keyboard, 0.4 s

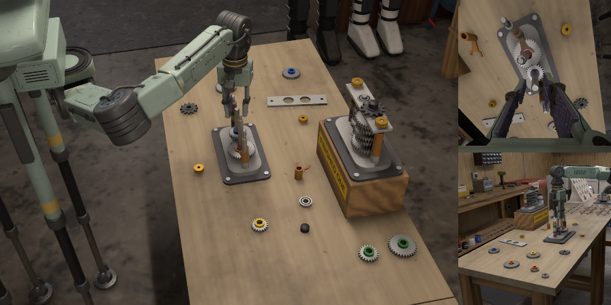R -18 912 1168, 0 100 0, -98 0 21, 31. Base. Camera 1054, -3 68 74, 100 4 0

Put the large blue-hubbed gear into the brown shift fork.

> d18 r41 w35 e1 z11
